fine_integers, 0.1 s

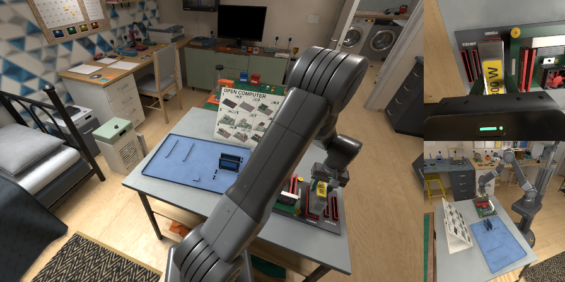R 351 -443 101, 0 0 -100, 41 91 0, 40. Base. Camera -84 -5 744, 76 -2 -65, -3 -100 0
35094,-44302,10125,6511,30706,3,3988,0,0,0

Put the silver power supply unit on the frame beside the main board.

35002,-44282,9174,6515,30714,14,2984,-2,-6,-2
